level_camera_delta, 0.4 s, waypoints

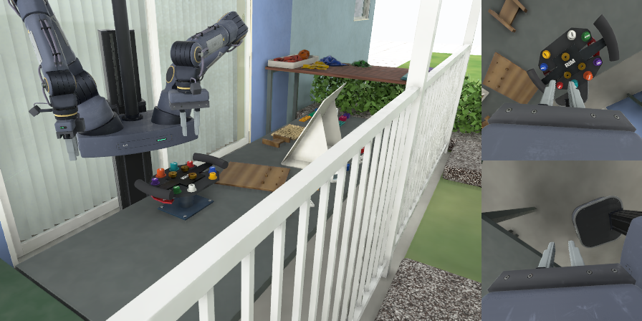R -523 438 1083, 0 100 0, -20 0 98, 27. L -149 353 1061, 0 100 0, -96 0 -28, 25. Base. Camera 597, 0 39 92, 100 0 0

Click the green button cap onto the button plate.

R500500500500500500500 L499501499500500501500 B500499500
